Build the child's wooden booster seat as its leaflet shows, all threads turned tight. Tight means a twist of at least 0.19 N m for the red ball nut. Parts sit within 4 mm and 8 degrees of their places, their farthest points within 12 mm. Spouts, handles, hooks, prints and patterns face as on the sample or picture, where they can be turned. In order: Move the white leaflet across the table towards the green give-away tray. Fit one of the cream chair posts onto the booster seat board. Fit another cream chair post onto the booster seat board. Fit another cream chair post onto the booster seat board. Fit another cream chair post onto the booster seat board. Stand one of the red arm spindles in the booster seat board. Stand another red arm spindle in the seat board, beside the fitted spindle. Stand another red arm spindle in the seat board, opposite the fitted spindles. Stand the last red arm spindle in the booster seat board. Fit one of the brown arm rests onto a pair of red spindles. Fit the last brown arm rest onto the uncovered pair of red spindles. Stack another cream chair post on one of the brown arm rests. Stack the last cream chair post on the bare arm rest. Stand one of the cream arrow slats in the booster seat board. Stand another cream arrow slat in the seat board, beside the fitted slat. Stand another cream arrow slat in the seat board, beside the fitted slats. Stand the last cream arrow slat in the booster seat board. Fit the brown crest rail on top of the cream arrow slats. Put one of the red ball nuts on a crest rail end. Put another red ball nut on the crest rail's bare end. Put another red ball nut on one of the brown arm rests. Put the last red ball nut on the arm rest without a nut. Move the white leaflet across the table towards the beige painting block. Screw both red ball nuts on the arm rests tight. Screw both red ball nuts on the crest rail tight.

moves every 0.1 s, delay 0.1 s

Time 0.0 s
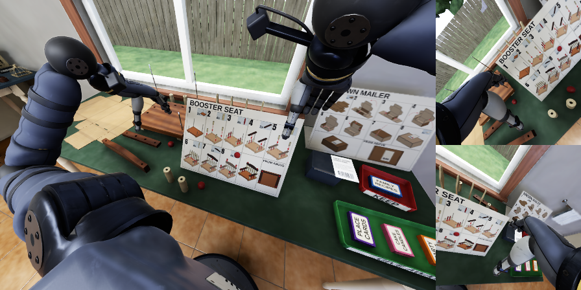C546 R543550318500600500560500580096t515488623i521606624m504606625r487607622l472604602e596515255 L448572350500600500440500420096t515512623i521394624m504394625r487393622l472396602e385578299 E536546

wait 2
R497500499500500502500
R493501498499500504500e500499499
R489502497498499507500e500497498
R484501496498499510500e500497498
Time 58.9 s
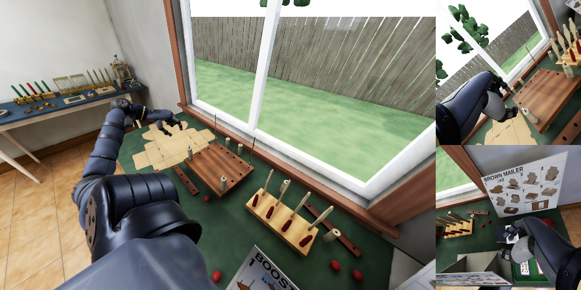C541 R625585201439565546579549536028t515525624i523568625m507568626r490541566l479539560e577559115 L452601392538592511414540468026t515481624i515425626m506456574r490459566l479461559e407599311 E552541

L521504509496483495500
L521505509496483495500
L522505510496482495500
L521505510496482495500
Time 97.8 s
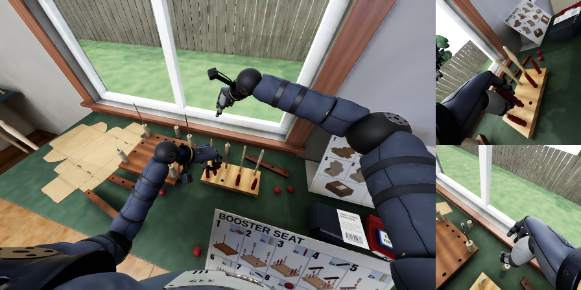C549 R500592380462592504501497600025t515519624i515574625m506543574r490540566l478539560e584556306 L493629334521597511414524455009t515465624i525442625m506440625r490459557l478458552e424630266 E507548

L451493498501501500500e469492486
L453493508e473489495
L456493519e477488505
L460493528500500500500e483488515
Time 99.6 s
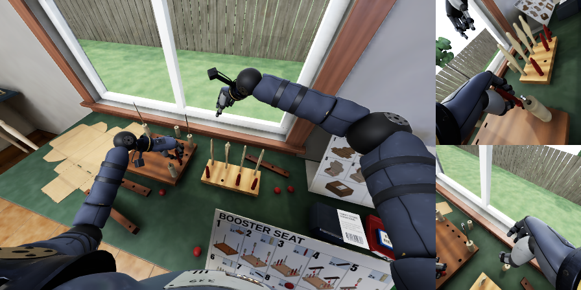C549 R500592380462592504501497600025t515519624i515574625m506543574r490540566l478539560e584556306 L454637354522597513413526458009t515465624i525442625m506440625r490458556l478458551e405621268 E507548

L501500500499500502500
L501500500499500503500
L501501500499500503500
L500503500
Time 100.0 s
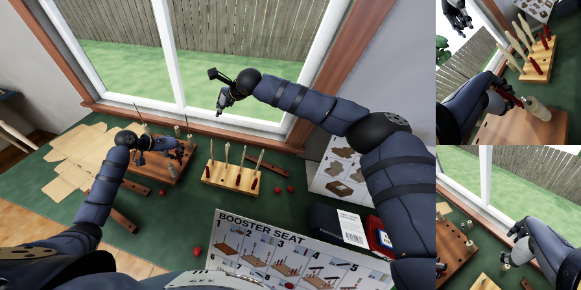C549 R500592380462592504501497600025t515519624i515574625m506543574r490540566l478539560e584556306 L454637354519598511412522457009t515465624i525442625m506440625r490458556l478458551e405621269 E507548

L500505500
L500506500
L500505499
L500504499m499508496r500499500
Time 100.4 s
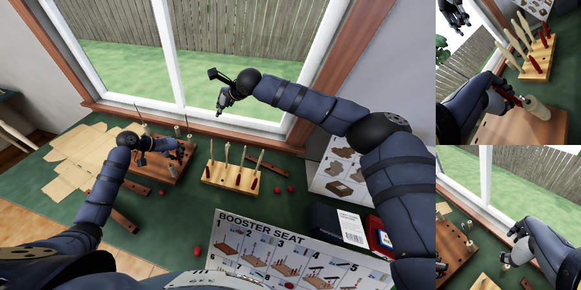C549 R500592380462592504501497600025t515519624i515574625m506543574r490540566l478539560e584556306 L454639355518598511412522457009t515464624i525442625m506440625r490458556l478458551e405621269 E507548

hold
L500504500
hold
hold
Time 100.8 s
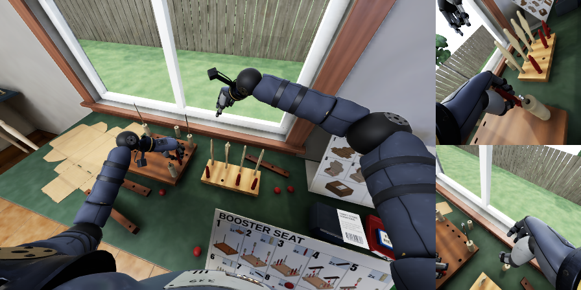C549 R500592380462592504501497600025t515519624i515574625m506543574r490540566l478539560e584556306 L454639354518598511412522457008t515464624i525442625m505440625r490457556l478458551e405621269 E507548

L500506500
L500507500
L500507499
hold
L500507500i497509497m500510496
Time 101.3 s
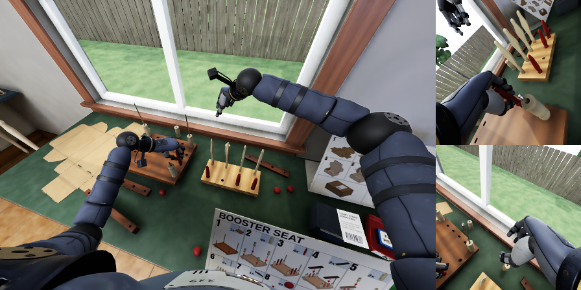C549 R500592381462592504501497600025t515519624i515574625m506543574r490540566l478539560e584556306 L453639355519598512412522457008t514463624i525442625m505439625r490457556l478458551e405621269 E507548

hold
hold
L500509499
L500512499
L500514499
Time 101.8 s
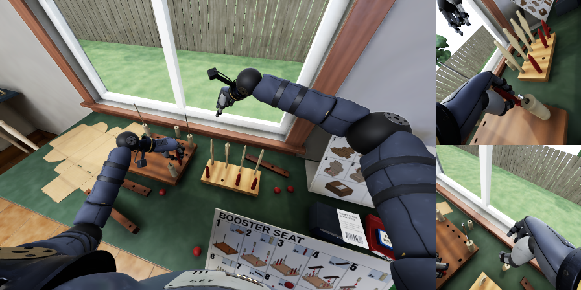C549 R500592381462592504501497600025t515519624i515574625m506543574r490540566l478539560e584556307 L453640355519598512412522457008t514463624i524442626m505439625r490457556l478458551e405621269 E507548

L500515499
hold
hold
L500509500
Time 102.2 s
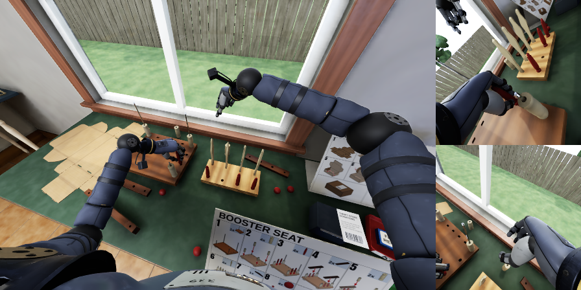C549 R500592381462592504501496600025t515519624i515574625m506543574r490540566l478539560e584556307 L453642354519598512412522457008t514463624i524443625m505438625r490457556l478458551e405622268 E507548

hold
L499510500
L499513500e505504497
L500517500
L500519499
L500517500t503486496m500513494
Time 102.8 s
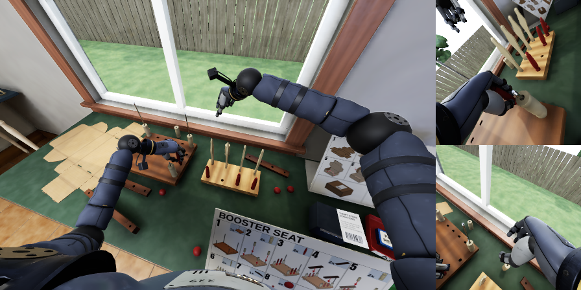C549 R500592381462592504501496600025t515519624i515574625m506543574r490540566l478539560e584556307 L453644354519598512412522457007t514463624i524443625m505438625r490457556l478458551e406622267 E507548

L500515500
L499516499
L499519499t501484494m501507497
L499521500
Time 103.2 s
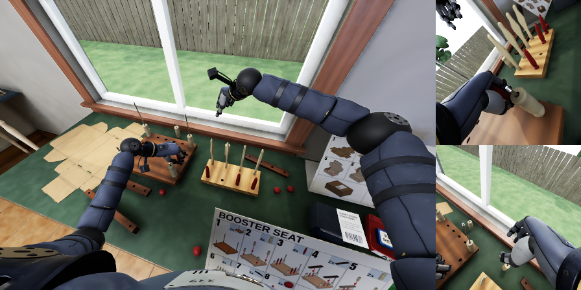C548 R500591381462592504501496600025t515519624i515574625m506543574r490540566l478539560e584556307 L453647355519597512412523458005t516462624i523445625m505440624r490457556l478458551e407623267 E507548

hold
L499516499
hold
hold
